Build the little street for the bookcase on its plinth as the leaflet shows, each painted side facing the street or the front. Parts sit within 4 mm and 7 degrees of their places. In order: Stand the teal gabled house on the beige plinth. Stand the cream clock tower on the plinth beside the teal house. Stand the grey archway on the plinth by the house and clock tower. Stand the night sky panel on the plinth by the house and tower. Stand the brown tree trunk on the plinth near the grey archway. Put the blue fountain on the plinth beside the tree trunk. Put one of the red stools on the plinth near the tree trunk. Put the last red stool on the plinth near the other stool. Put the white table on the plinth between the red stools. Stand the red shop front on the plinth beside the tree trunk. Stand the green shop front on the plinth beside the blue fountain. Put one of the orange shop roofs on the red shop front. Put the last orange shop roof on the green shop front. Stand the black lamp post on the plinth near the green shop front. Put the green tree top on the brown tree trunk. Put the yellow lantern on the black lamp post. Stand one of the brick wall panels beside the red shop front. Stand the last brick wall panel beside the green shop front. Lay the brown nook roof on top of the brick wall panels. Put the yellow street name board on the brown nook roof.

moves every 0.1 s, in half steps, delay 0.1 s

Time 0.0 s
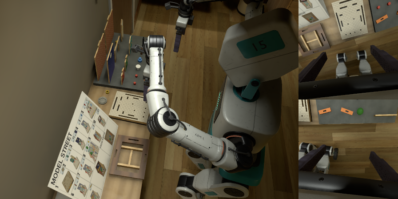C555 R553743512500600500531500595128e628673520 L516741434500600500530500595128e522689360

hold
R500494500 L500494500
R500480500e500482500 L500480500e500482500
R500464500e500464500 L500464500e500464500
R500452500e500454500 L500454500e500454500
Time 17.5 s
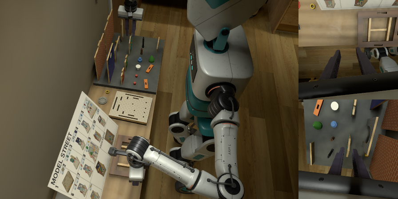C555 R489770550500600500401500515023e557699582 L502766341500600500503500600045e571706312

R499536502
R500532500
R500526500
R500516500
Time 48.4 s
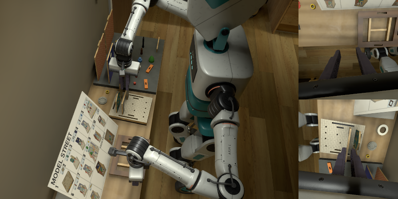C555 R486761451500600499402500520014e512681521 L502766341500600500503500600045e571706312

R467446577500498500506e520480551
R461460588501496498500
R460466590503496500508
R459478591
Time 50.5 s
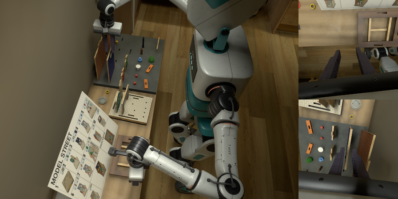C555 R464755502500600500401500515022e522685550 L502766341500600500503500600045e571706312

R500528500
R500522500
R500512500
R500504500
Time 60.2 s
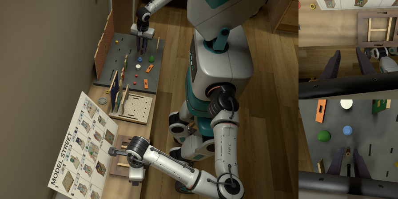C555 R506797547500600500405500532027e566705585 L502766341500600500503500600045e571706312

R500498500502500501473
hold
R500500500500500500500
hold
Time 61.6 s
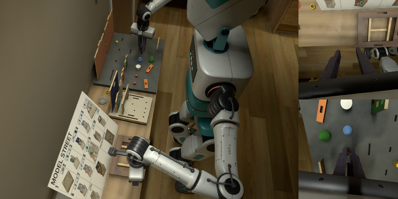C555 R506794547500600500405500532011e567705585 L502766341500600500503500600045e571706312

R498452472
R498450444
R496462420500502500500
R493476407e432472475
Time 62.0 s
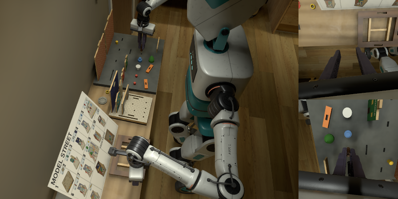C555 R506784541500600501405500532011e565703585 L502766341500600500503500600045e571706312

R494484399e421466465
R493484397498502499500
R495486398
R495486398
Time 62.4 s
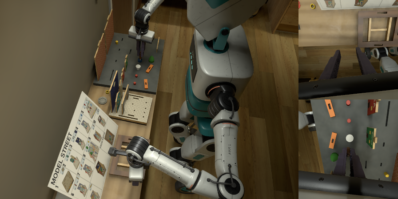C555 R504779519500600501406500533011e548697578 L502766341500600500503500600045e571706312

R494492399
R494496399498502499500e425480429
R493500397e429482421
R493504397499502502500e436492422
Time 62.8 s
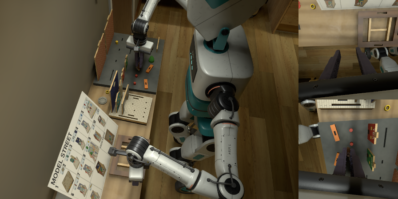C555 R503777497501600501406500534011e530693564 L502766341500600500503500600045e571706312

R495510398e440502415
R494514399e447504413
R494516399497502500500e456504411
R494518399
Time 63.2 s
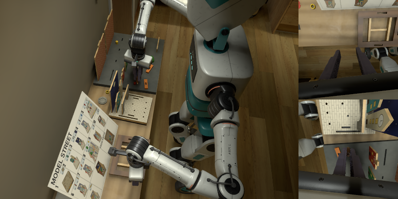C555 R501779475500600501406500535011e517692545 L502766341500600500503500600045e571706312

R494520399
R494520402500502500500
R494518412
R495518428
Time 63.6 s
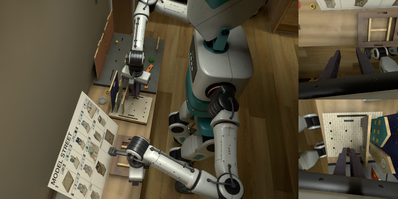C555 R499784453501600501407501537011e509695524 L502766341500600500503500600045e571706312

R496522458
R498524482
R499516494e500502497
hold
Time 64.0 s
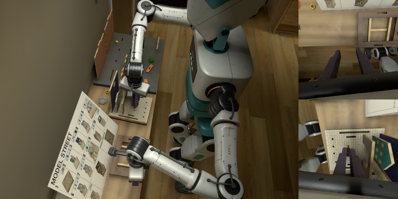C555 R499788442501600501407500537011e507700513 L502766341500600500503500600045e571706312

hold
hold
hold
R500504500
R499508502499500502500
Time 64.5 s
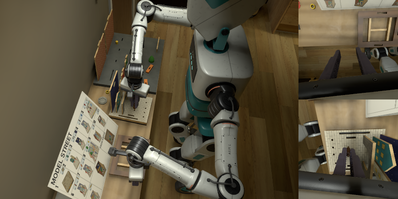C555 R499789442501600501407500537011e507699513 L502766341500600500503500600045e571706312

R499510502
R500510500
R500510500
R500510500
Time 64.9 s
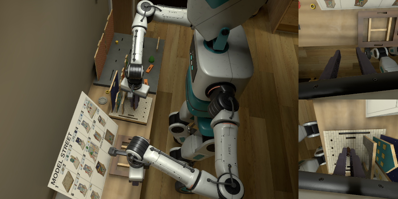C555 R498791442500600500407500537011e507700513 L502766341500600500503500600045e571706312

R500510500
R500510500
R500510500
R500510500
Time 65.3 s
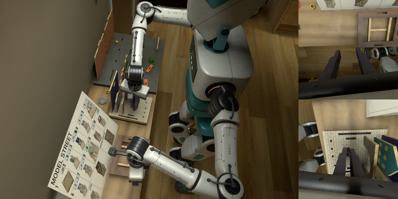C555 R498793442500600500407500537011e507701513 L502766341500600500503500600045e571706312

R500510500
R500510500
R500506500
hold
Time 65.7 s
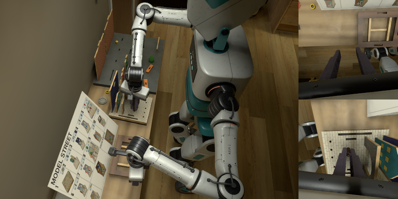C555 R498795442500600500407500537011e507703513 L502766341500600500503500600045e571706312

hold
R500502500
R500502500500500500510
hold
R500500500
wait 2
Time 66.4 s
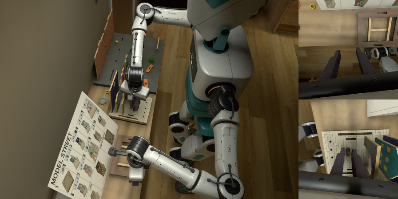C555 R498795442500600500407500537021e507703513 L502766341500600500503500600045e571706312

R500500500
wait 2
R500482500
R502462501500502500505
R513450512500504500500
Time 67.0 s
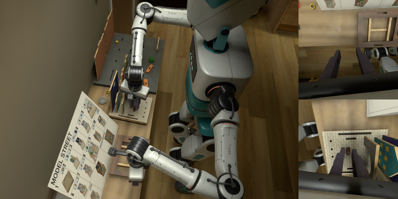C555 R498792442500600500407500537021e507702513 L502766341500600500503500600045e571706312

R529454528500508500517e507462532
R543474550500518500500e510466551
R549496575501524498514e512480568
R538506591501526498500
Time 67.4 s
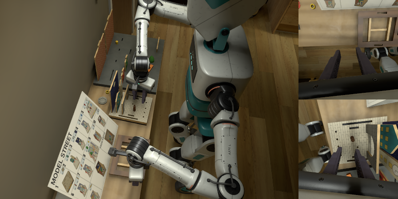C555 R506785450499600500411499546041e508695520 L502766341500600500503500600045e571706312

R521508601501528498500
R506508605501528498500
R497506604501526498500e541500596
R492506603501524498500e549498592
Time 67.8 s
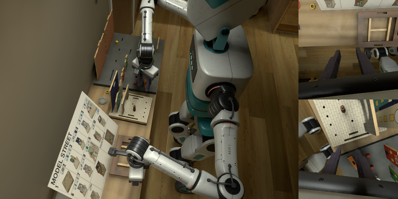C555 R510786472500600500423500563041e514694540 L502766341500600500503500600045e571706312

R490508603501524498500e556500590
R488508605501526498500e562504584
R488506605502526501500
R490506603502524501500
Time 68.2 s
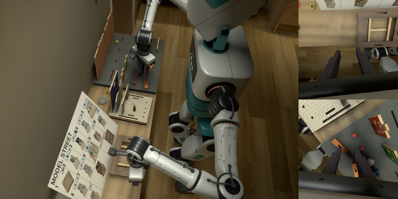C555 R508788495500600499436501577041e527694561 L502766341500600500503500600045e571706312

R488506602503524500500
R488506602501526498500
R488506602501526498500e572512547
R491508592503522500500e564510538
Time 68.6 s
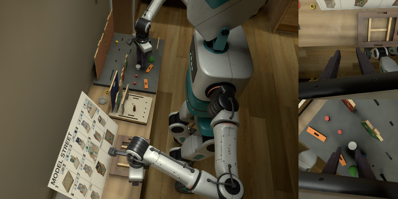C555 R505789517500600499452501588041e544698575 L502766341500600500503500600045e571706312

R492508576502518501500e552514527
R495516548502512501500e529510514
R497520525
R497514508
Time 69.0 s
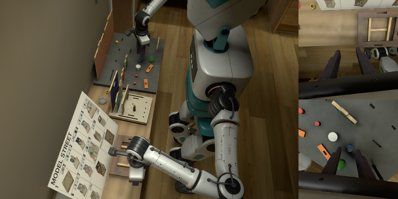C555 R504792531500600499463501593041e555700581 L502766341500600500503500600045e571706312

R499504502501502498500
hold
R500500500500500500500
hold
R501502498
R501512498
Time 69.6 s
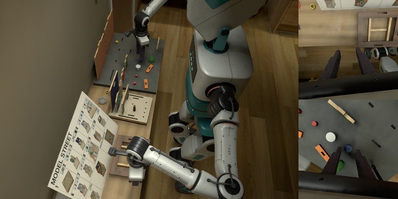C555 R504793532500600500463500593041e555701581 L502766341500600500503500600045e571707312

R500522500
R500528500e496520499
R500532500
R500528500
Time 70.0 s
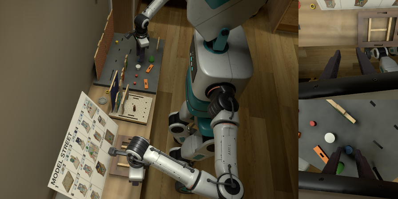C555 R504797532501600500463500593041e554703581 L502766341500600500503500600045e571707312

R500520500
R500512500
hold
hold
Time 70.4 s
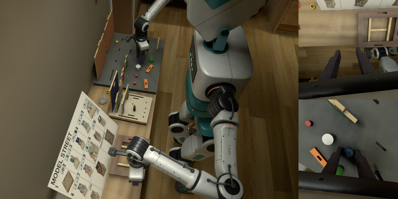C555 R504802532501600500463500593041e553705581 L502766341500600500503500600045e571707312

R500500500502500501475
hold
hold
hold
